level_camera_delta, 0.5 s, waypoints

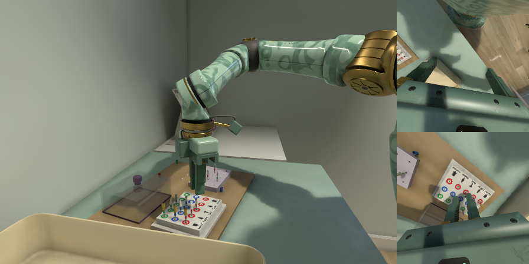R -3 246 495, 0 100 0, 40 0 -92, 17. L 273 16 188, 0 100 0, 40 0 -92, 110. Base. Camera 335, 0 24 97, 100 0 0

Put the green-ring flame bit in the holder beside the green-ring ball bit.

R556505660500500500500 L500500501500500500500 B500500500
